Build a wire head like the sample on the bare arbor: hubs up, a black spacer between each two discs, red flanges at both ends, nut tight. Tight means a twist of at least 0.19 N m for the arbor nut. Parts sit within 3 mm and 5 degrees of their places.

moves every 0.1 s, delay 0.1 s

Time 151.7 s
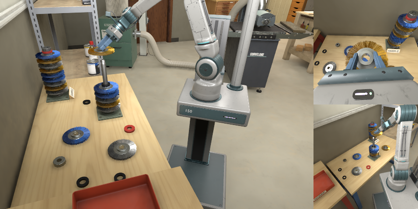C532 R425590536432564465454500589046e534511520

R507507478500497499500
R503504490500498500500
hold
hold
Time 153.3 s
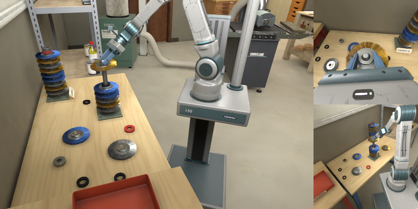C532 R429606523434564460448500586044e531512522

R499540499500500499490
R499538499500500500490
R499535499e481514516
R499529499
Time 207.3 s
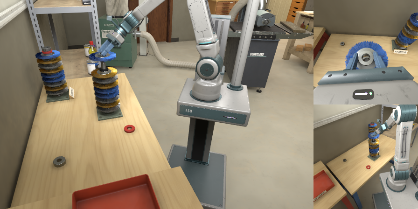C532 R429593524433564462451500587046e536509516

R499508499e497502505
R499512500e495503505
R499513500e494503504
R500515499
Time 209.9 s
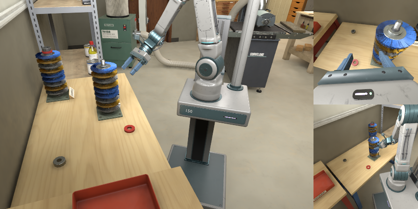C532 R463616513437562452439500579080e543508516

R497552473501493499500
R497552472501493499500
R498551472501494499500
R500550473501495499500
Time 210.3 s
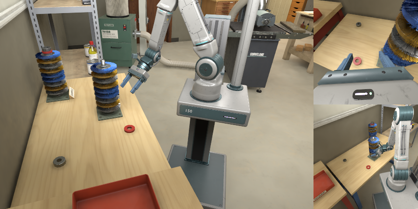C532 R462637502444563447431500573080e523517526

R503550472500495499500e450539508
R505550472500496500500e451543505
R506548473500497500500e454544500
R506544474501498500500e459542494
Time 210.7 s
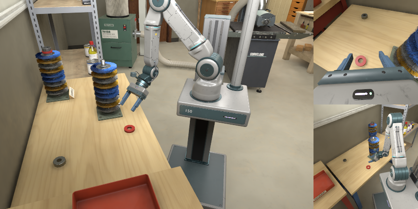C532 R462657491448563443426501568080e502533529

R504533480501498500500e470533493
R503522488
R502510495500499500500
hold
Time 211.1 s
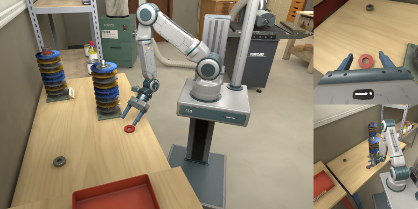C532 R464670483449564442425500566080e489546527

hold
hold
R500510500
R500520500
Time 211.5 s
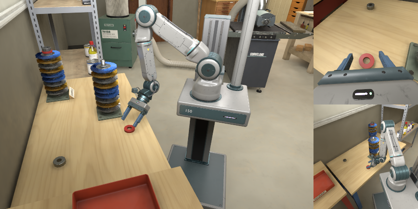C532 R464672482450564442424500565080e488547527

R500523499
R500519500
R500512500
R500507500
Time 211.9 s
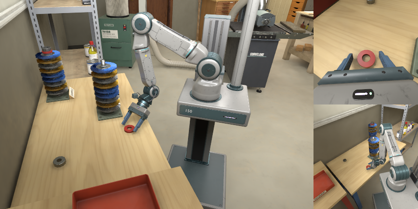C532 R464680482450564442424500565080e484556527

R500502500
hold
hold
R500500500500500500460
hold
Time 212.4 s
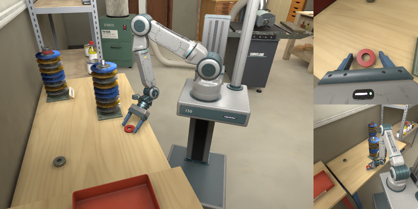C532 R464681482450564442424500566080e482557527

hold
hold
R499496501500500500490
R499490502500500500490
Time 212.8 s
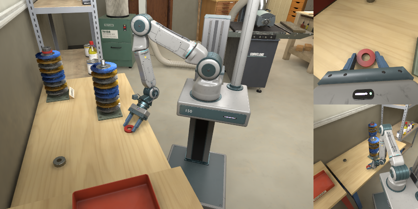C532 R464681482450564442424500565057e482558527

R497478504500500500490
R495465507e524463505
R493453510
R492448512
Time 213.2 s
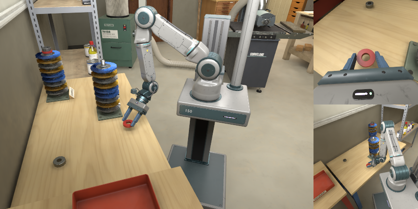C532 R463671484450564442424500566057e488549527

R493446511
R493446510
R493445509
R493445508499501501500
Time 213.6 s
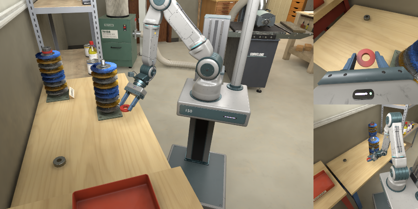C532 R460653488450564442424500565057e505529526

R492444507499502501500
R492445507499503500500
R491445509500503500500
R490446511500503500500
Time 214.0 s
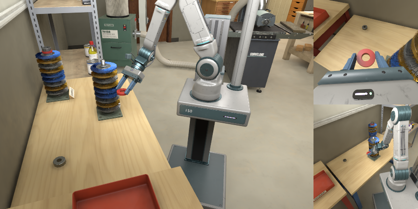C532 R457628492448564443426500567057e525514520

R487448514499503501500
R483450517499504501500
R478454523499504500500
R475458528500504500500
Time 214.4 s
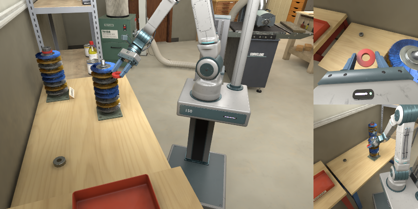C532 R451608498445564446429500571057e541508513

R471466533500504500500
R468473537500505500500e491504512
R467484539500505500500
R467494539500504500500
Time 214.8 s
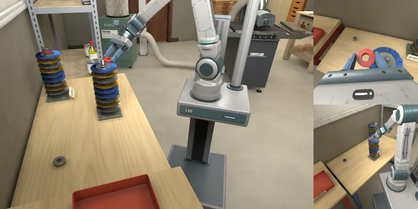C532 R439595511443564449434500575057e542508515

R473502532500503500500
R481506522
R490505512500502500500
hold
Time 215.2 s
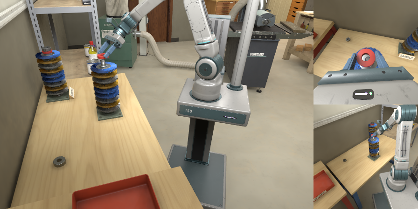C532 R430596523441564451436501577057e533511521

hold
hold
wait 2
R499503500
R499506500
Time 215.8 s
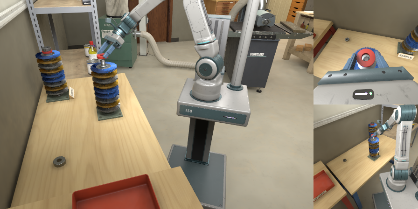C532 R429596523441565452437501578057e532512522

R499510500
R500512500
R501515500
R500515500
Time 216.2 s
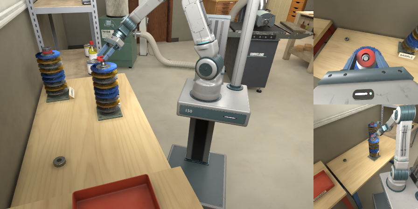C532 R429600523441565452437501578057e530513523

R500513500
R500510500500500501523
R501506500
R500503500500500500500
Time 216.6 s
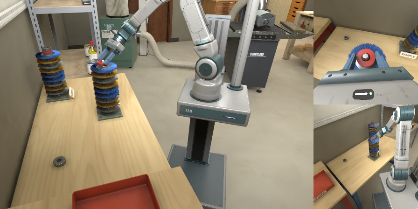C532 R429605523441564451437501578071e528514524

hold
hold
hold
R495496495
R490493489500499500494
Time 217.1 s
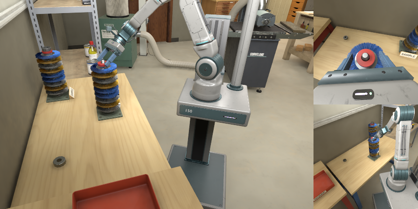C532 R429606523441564451437501578080e527515525

R484489475501497500500
R481489463501497499500
R482493450501497499500
R487501445500497500500
